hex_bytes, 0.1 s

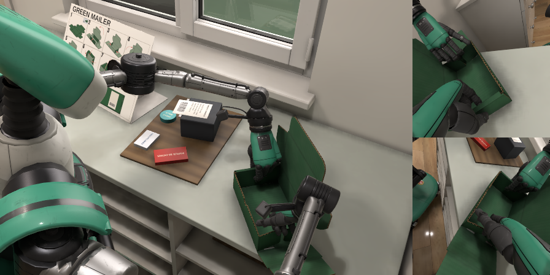R 195 775 505, 8 95 -31, -20 32 93, 0, tips 65 96 80, 23 80 105, 5 85 111, -14 77 106, -32 69 91. L 146 793 747, -4 99 15, -24 -15 96, 0, tips 16 -41 123, 16 -60 122, 6 -46 62, -10 -43 56, -22 -42 51. Base. Camera 1618, 1 66 75, 100 -1 0

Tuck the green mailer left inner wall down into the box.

82185F7DD8097FE7F3FFF80080080080080080080080080080880E7FC80080080082D866810800800800FFF800800800800800800800800800800800800800800800800800800
